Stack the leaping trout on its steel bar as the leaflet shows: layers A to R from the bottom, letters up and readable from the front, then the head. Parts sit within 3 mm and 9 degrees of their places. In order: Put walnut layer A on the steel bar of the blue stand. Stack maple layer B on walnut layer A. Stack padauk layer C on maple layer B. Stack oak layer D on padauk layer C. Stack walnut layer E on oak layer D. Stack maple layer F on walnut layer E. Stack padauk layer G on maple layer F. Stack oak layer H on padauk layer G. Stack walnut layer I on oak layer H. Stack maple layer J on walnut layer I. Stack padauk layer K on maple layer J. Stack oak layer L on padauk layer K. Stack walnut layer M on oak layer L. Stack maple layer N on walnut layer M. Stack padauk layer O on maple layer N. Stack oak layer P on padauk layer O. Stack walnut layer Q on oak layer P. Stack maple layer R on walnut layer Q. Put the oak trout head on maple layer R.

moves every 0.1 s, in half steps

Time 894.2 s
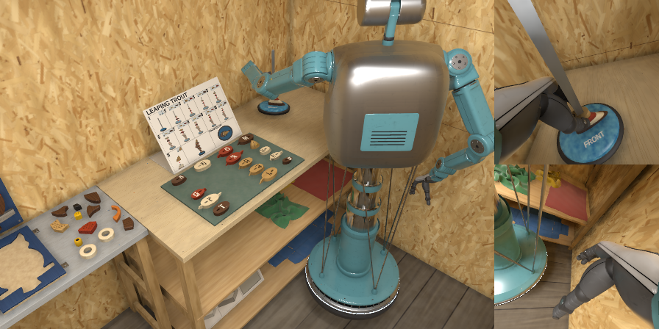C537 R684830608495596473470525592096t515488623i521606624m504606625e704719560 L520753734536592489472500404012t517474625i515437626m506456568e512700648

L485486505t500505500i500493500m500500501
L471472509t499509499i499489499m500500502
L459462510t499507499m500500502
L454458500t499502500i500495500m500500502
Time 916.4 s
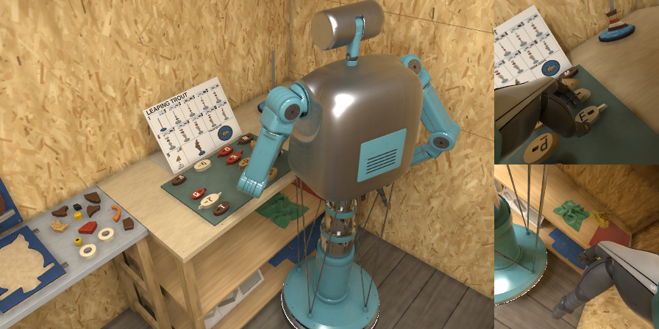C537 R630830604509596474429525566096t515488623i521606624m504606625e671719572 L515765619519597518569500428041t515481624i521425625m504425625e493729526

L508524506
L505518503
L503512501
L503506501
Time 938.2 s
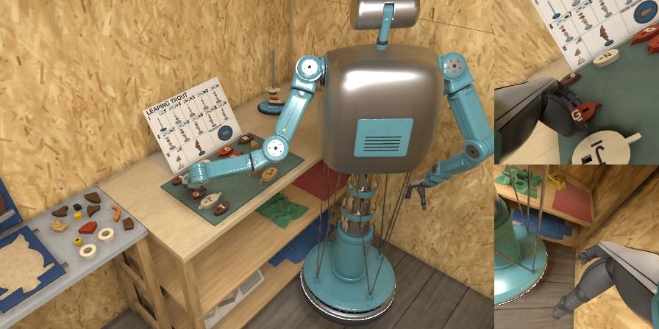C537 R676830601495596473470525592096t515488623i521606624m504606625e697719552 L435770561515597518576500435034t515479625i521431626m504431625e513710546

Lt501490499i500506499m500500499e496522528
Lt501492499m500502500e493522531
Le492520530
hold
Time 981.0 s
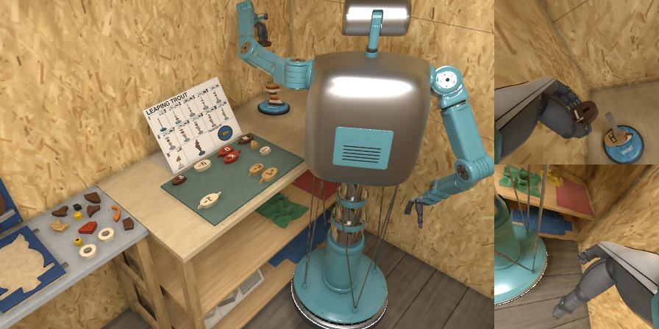C537 R666830574491596474486525596096t515488623i521606624m504606625e678719523 L510685739522597495477500403040t515483624i521428625m504428625e496664652

L505500496
L512502490
L520504483
L523504480
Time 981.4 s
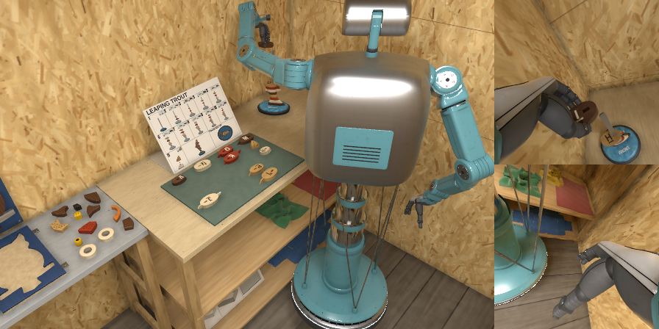C537 R666830574491596474486525596096t515488623i521606624m504606625e678719523 L513686737522597495477500403040t515483624i521428625m504428625e494667651

L524504482
L521506485
L515508489499502498500e489506493
L508510493e492504494
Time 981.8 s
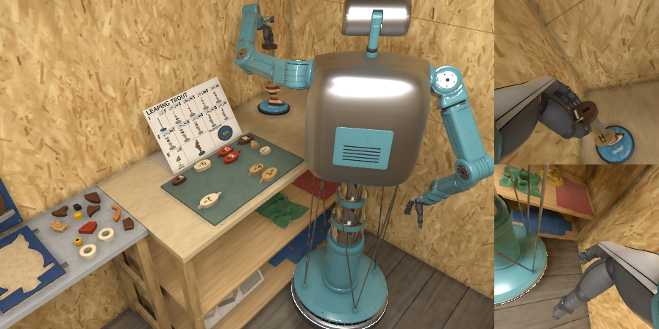C537 R666830574491596474486525596096t515488623i521606624m504606625e677719523 L517687734523597495477500403040t515483624i521428625m504428625e491670648

L503510497e495502497
L500512500
L500514500
L500512500
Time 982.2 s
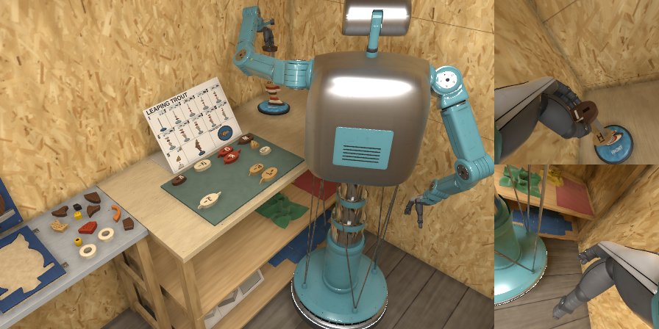C537 R666830574491596474486525596096t515488623i521606624m504606625e677719523 L517690734523597495477500403040t515483624i521428625m504428625e490671648

L500506500
hold
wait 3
L500508500
L500516500
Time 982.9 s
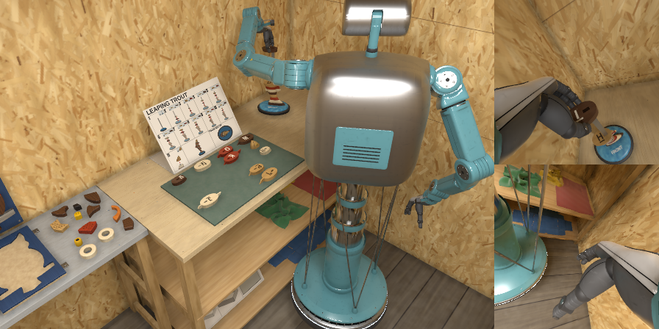C537 R666830574491596474486525596096t515488623i521606624m504606625e678719523 L517691734523597495477500403040t515483624i521428625m504428625e490671647

L500530500
L500544500
L500564500
L500580500
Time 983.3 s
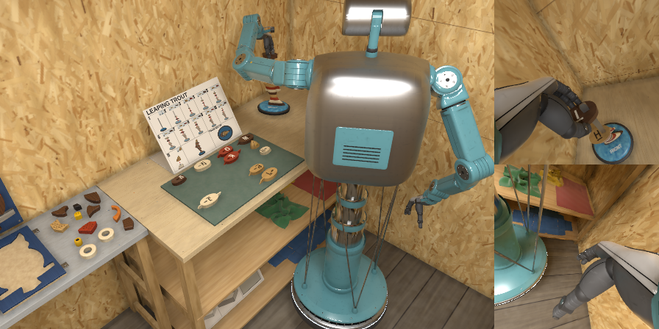C537 R666830574491596474486525596096t515488623i521606624m504606625e678719523 L517700734523597495477500403040t515483624i521428625m504428625e489676646

L500590500
L500594500
L500592500
L500588500
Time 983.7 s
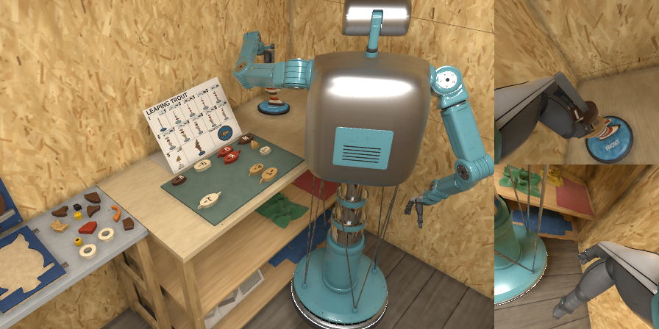C537 R666830574491596474486525596096t515488623i521606624m504606625e677719523 L517720734523597495477500403040t515483624i521428625m504428625e490684643

L498572501
L500554500
L500532500
L500516500
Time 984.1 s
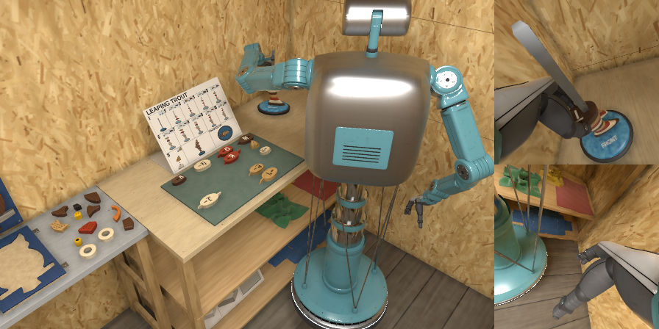C537 R666830574491596474486525596096t515488623i521606624m504606625e677719523 L517732734523597495477500403040t515483624i521428625m504428625e491688642

L500506500
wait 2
Lt500497500i500502500m500501500
Lt500501500i500500501m500500501
L500500500i500499500m500499500
L498498501t500502500i500498500m500498500
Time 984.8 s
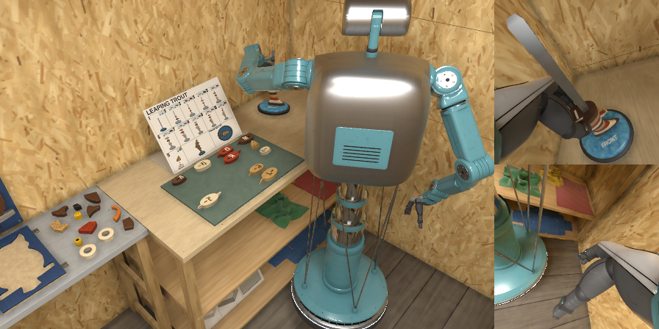C537 R666830574491596474486525596096t515488623i521606624m504606625e678719523 L517733734523597495477500403042t515484624i521427626m504427625e492689642

L492492500t500502500i500498499m500497499
L484486503t500503500i500497500m500497500
L471474507t500507500i500490500m500491500
L461462508t500505500m500491500
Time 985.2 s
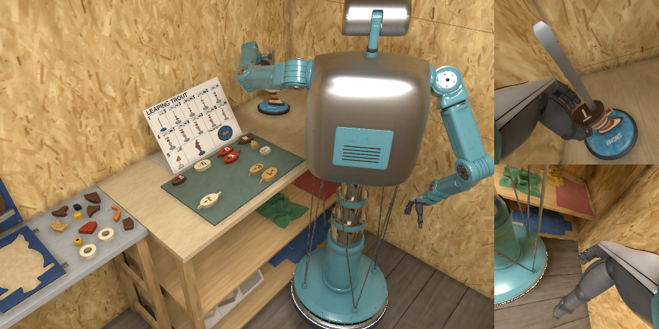C537 R666830574491596474486525596096t515488623i521606624m504606625e677719523 L512729735523597495477500403054t515489624i521420626m504420625e491687643

L456460501500506500500
L461466489500516500500
L474480462500536500500
L486494435500556500500
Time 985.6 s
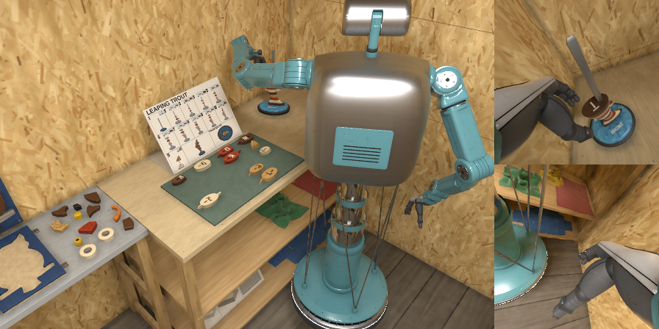C537 R666830574491596474486525596096t515488623i521606624m504606625e677719523 L506723732522597492464500407059t515491624i521416626m504416625e489683643

L495504416498568501500
L502508405498574501500
L505510400498578501500e476500478
L505512400497578499500e479498479
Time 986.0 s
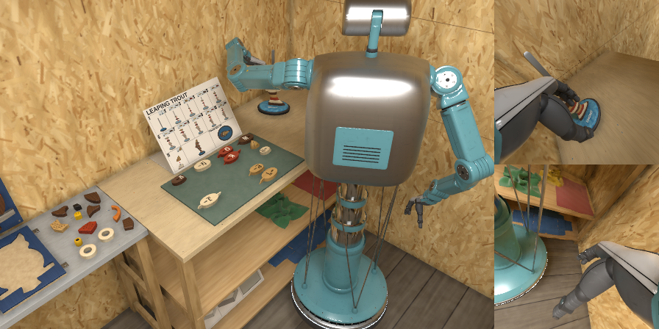C537 R666830574491596474486525596096t515488623i521606624m504606625e678719523 L505725709512597481418500443060t515491624i521416626m504416625e484683638

L504512405497574499500
L504510413497568499500
L504508432497552499500
L503506455497534499500
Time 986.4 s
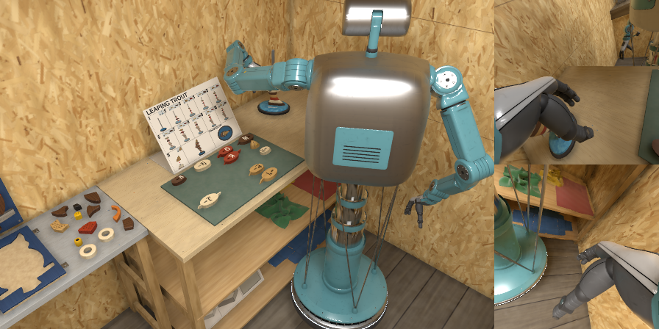C537 R666830574491596474486525596096t515488623i521606624m504606625e677719523 L505726693504597478401500483060t515491624i521416626m504416625e480684634

L502502479498516501500
L502502493498506501500
hold
L500500500
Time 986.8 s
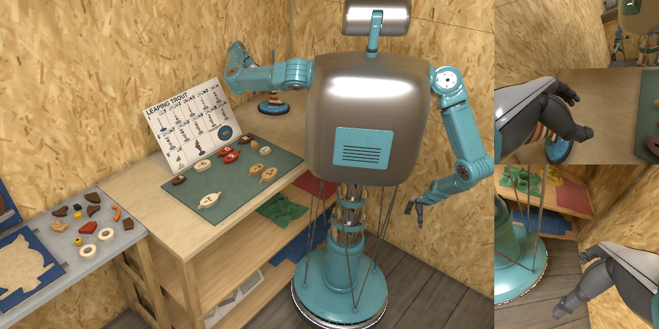C537 R666830574491596474486525596096t515488623i521606624m504606625e677719523 L505727691503597477401500488060t515491624i521416626m504416625e480684633

B499500501
B497503508
B492509521
B485515536
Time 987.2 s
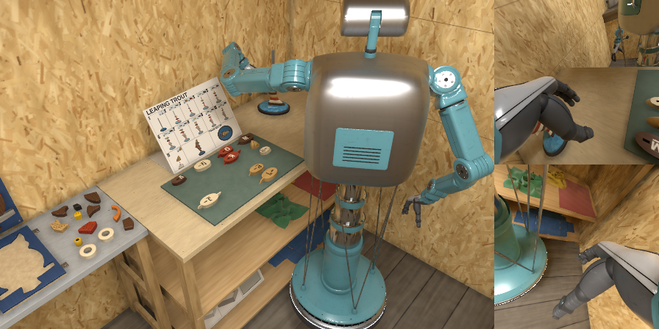C537 R662830576492596473482525595096t515488623i521606624m504606625e677719524 L497727686503597477401499484060t515491624i521416626m504416625e476684629

B479519549
L497500497 B475523559
B472525566
B470526569
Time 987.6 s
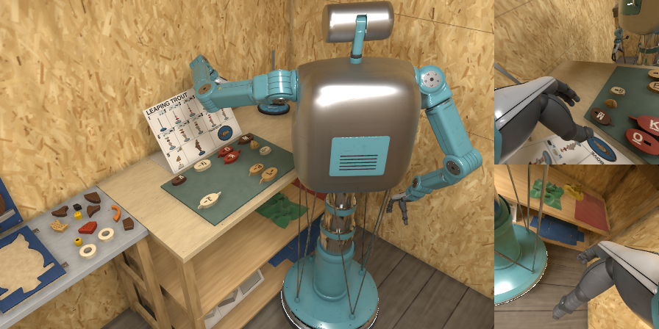C537 R649830579496596472467525591096t515488623i521606624m504606625e671719531 L468727661507597478405500468060t515491624i521416626m504416625e455684599

B470526570
B472525567
B475523560
B480519550
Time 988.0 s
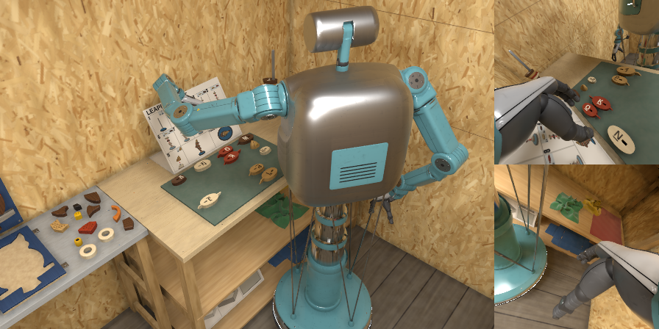C537 R630829580503596472447525581096t515488623i521606624m504606625e663719537 L435727619512597480415500447060t515491624i521416626m504416625e438684560

B485514538
B490509524
hold
hold
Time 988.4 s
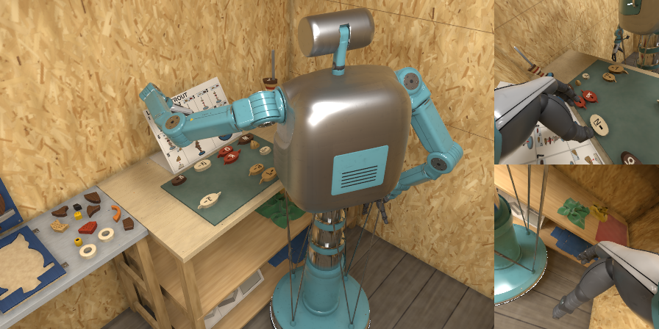C537 R625829579504596473443525578096t515488623i521606624m504606625e660719539 L428727607514597481418500442060t515491624i521416626m504416625e433684544

hold
hold
hold
hold
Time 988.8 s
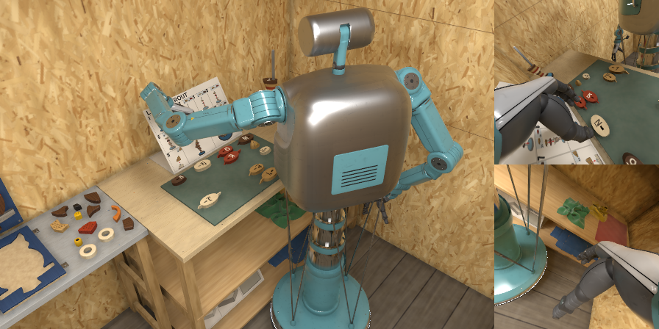C537 R625829579504596472443525578096t515488623i521606624m504606625e660719540 L428727607513597481418500443060t515491624i521416626m504416625e433684545

hold
hold
L507508487500510500500
L515518472500522500500
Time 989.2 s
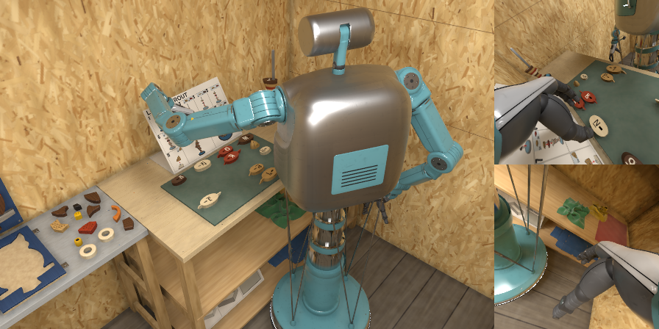C537 R625830579504596472443525578096t515488623i521606624m504606625e660719540 L429728606512597480415500447060t515491624i521416626m504416625e433684544

L528534449500542500500
L541546429500560500500
L547556416500570500500
L548558410499574498500
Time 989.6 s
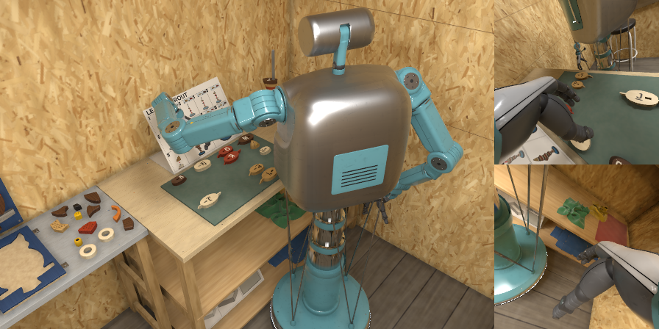C537 R625830579504596472443525578096t515488623i521606624m504606625e660719540 L437738590502597477401499488060t515491624i521416626m504416625e433686537

L551560407499576498500
L551560407500576500500
L548556412500572500500
L544552417497566499500
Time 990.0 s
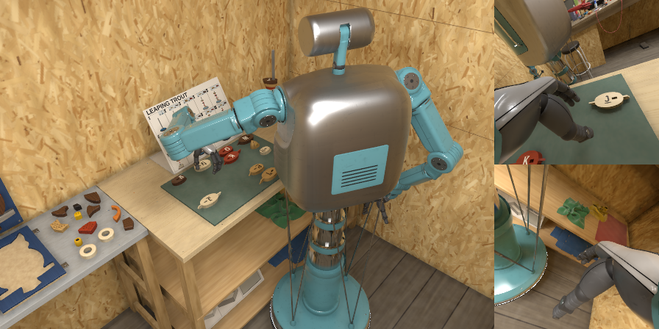C537 R625830579504596472443525578096t515488623i521606624m504606625e660719540 L447750571490597480409499541060t515491624i521416626m504416625e433687528

L542546424497558499500
L538540432499550498500
L528530447499538498500
L520520464500524500500
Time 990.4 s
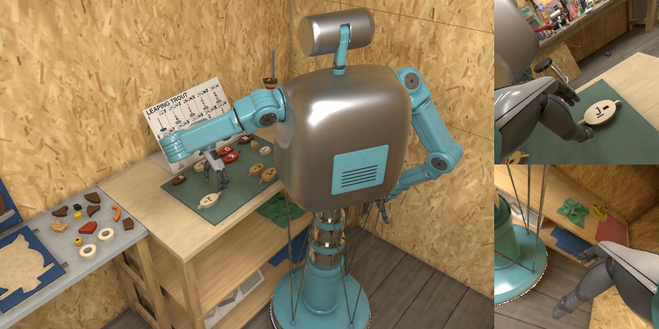C537 R625830579504596472443525578096t515488623i521606624m504606625e660719540 L454758558484597484427500569060t515491624i521416626m504416625e433686523

L511510482500512500500
hold
hold
hold
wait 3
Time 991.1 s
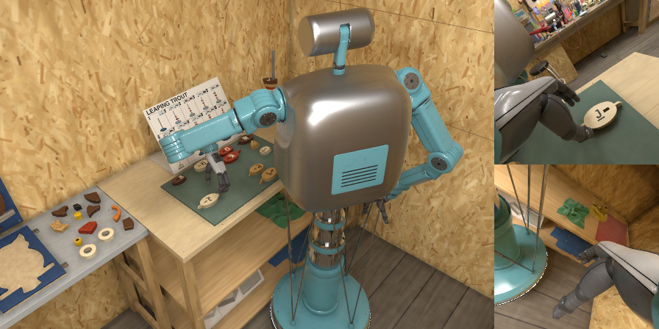C537 R625830579504596472443525578096t515488623i521606624m504606625e660719540 L455759557484597484430500571060t515491624i521416626m504416625e433686522

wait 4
L495506497
L489512491
L480522483
L476528476
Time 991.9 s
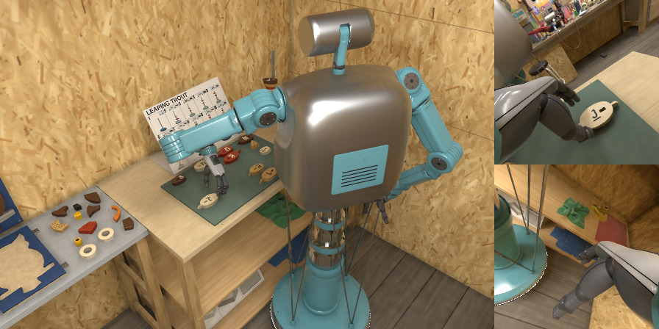C537 R625830579504596472443525578096t515488623i521606624m504606625e660719540 L453761556484597484430500571060t515491624i521416626m504416625e433686521

L476532478
L483530484
L491528490
L493526492
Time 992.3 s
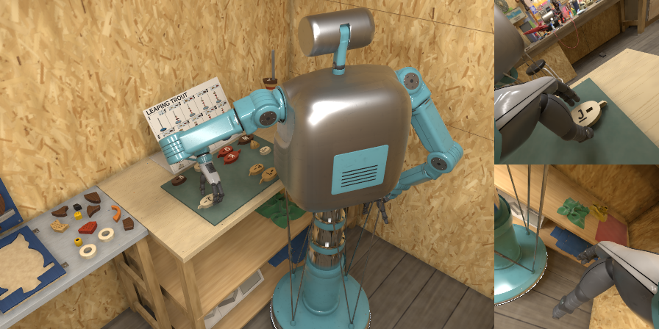C537 R625830579504596472443525578096t515488623i521606624m504606625e660719540 L449768551484597484430500571060t515491624i521416626m504416625e433686520

L496520495
L497512497
hold
Lm500499502
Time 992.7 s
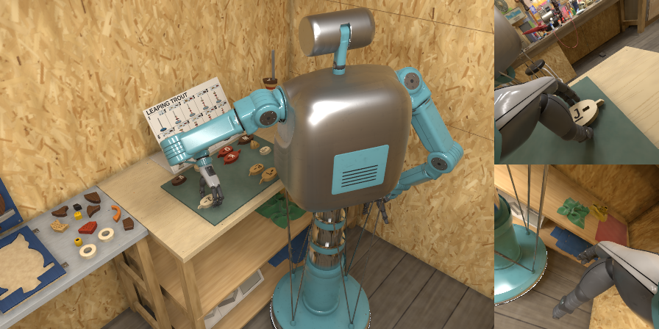C537 R625830579504596472443525578096t515488623i521606624m504606625e660719540 L448770551484597484430500571059t515491624i521416626m504416624e434687520

hold
hold
L498504501t501495500i500504500m500504501
L498502501
Lt500495500i500505500m500505501
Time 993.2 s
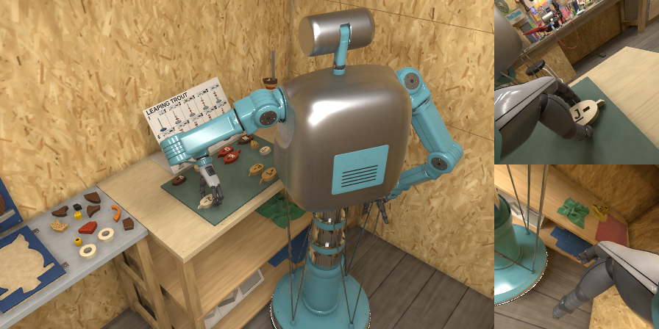C537 R625830579504596472443525578096t515488623i521606624m504606625e660719540 L448770551485597483430501571053t515487624i521419626m504418625e434687520

L496502501t500496500i500505500m500505500
Lt500496500i500505500m500505500
Lt500496500i500506500m500505500
L498502501t500496500i500506500m500505500
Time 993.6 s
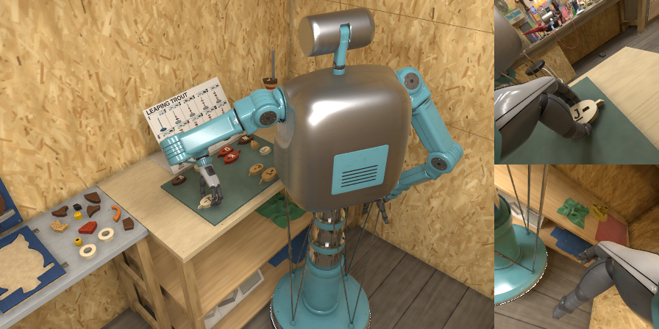C537 R625830579504596472443525578096t515488623i521606624m504606625e660719540 L448770551484597484430501571045t515484625i521425626m504422625e434687520

Lt500501500i500501500
Li500499500m500505500
Lm500505500
hold
L498500501t500496499i500504499m500499500
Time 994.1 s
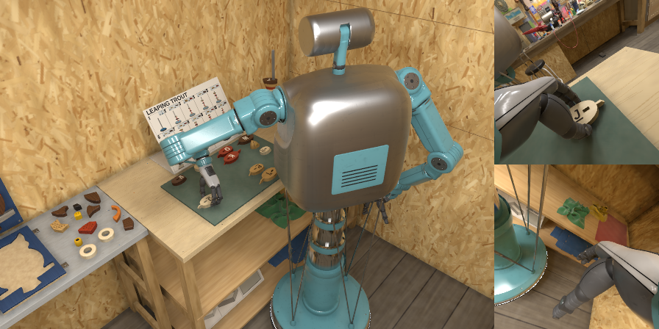C537 R625830579504596472443525578096t515488623i521606624m504606625e660719540 L448770551484597484430500571045t515485625i521424626m504425625e434687520

L498490501t500492499i500506499m500501500
L500476500
L500454500i500505499
L500440500m500502499
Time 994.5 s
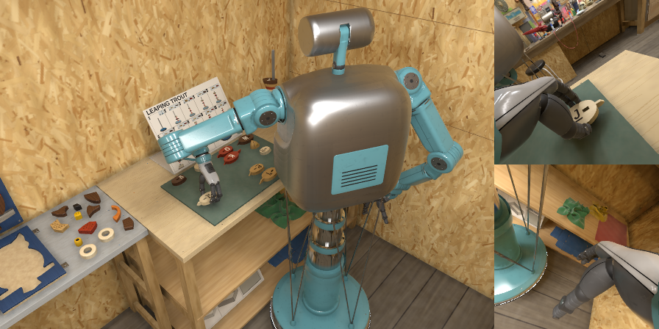C537 R625830579504596472443525578096t515488623i521606624m504606625e660719540 L448766551484597484430500571043t515484624i521426625m504425625e432683519

L500446500
L500464500
L500482500
hold
